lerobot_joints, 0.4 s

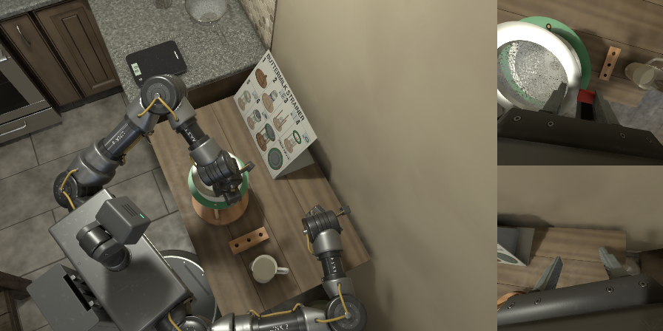R joints 96 39 -95 105 -74 -25 -26, 629 -261 235, 53 0 -85, 0 -100 0, 69. L joints 123 0 -110 113 -61 24 6, 415 18 285, 1 4 -100, -28 -96 -4, 51. Torso joints 758. Base. Camera 147 -336 1592, 27 27 -92, 75 -66 3
{"right_j1.pos": 96.4, "right_j2.pos": 38.7, "right_j3.pos": -95.3, "right_j4.pos": 104.7, "right_j5.pos": -73.9, "right_j6.pos": -24.6, "right_j7.pos": -26.3, "right_grip.pos": 63, "left_j1.pos": 123.3, "left_j2.pos": 0.1, "left_j3.pos": -109.9, "left_j4.pos": 112.9, "left_j5.pos": -61.5, "left_j6.pos": 23.6, "left_j7.pos": 6.0, "left_grip.pos": 46, "t1.pos": 758.2, "forward.pos": 0.0, "left.pos": 0.0, "turn_left.pos": 0.0}

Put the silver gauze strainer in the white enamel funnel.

{"right_j1.pos": 96.4, "right_j2.pos": 38.8, "right_j3.pos": -95.3, "right_j4.pos": 104.8, "right_j5.pos": -73.8, "right_j6.pos": -24.6, "right_j7.pos": -26.3, "right_grip.pos": 63, "left_j1.pos": 121.9, "left_j2.pos": -0.2, "left_j3.pos": -110.6, "left_j4.pos": 113.1, "left_j5.pos": -61.2, "left_j6.pos": 21.9, "left_j7.pos": 5.8, "left_grip.pos": 38, "t1.pos": 758.3, "forward.pos": -0.2, "left.pos": 0.0, "turn_left.pos": 0.0}
